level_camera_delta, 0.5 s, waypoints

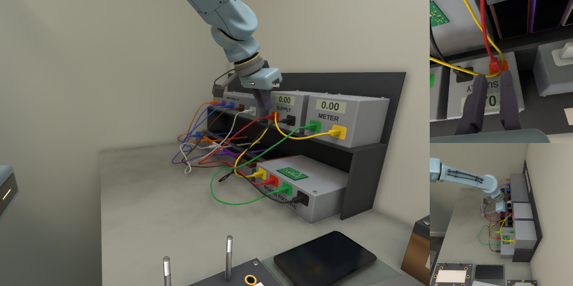R 123 63 577, 43 87 22, -44 -1 90, 17. Base. Camera 275, 1 28 96, 100 -2 0

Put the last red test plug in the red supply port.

R511522505500500500500 B500500500
